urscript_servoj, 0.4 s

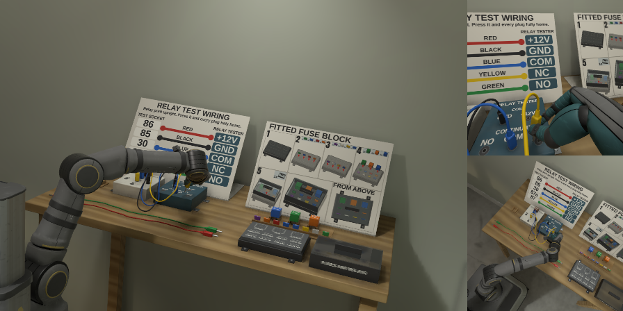R joints 11 17 -29 81 60 56 -13, 566 -164 84, 36 61 -70, 86 -51 0, 0, tips 18 29 104, 14 47 105, 5 38 53. Torso joints 292. Base. Camera -913 -712 640, 93 26 -27, 30 -95 11
servoj([0.1974, 0.2983, -0.5030, 1.4073, 1.0528, 0.9856, -0.2208])
rq_move(254)
set_thumb([0.018, 0.029, 0.104])
set_index([0.014, 0.047, 0.105])
set_middle([0.005, 0.038, 0.053])
set_torso([0.292])
set_base([0.000, 0.000, 0.0000])

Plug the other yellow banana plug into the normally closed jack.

rq_move(255)
set_thumb([0.016, 0.053, 0.093])
set_index([0.019, 0.023, 0.093])
set_middle([0.005, 0.037, 0.054])
set_base([0.000, 0.000, 0.0001])
